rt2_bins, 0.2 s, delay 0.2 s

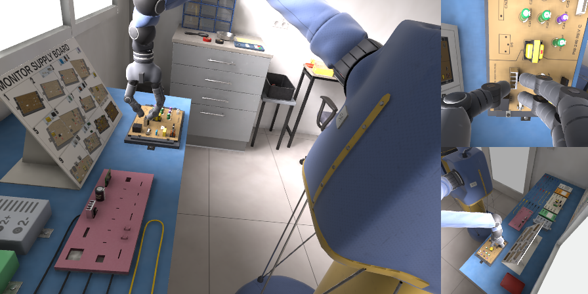R 703 -270 75, -6 -1 -100, -99 -14 6, 11, tips 0 -17 176, 15 16 177, -15 16 177. Camera 427 577 531, 0 -84 -53, -98 -11 17

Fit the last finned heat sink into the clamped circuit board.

0 127 164 130 128 128 128 230 128 128 128 128 129 128 128 128 128
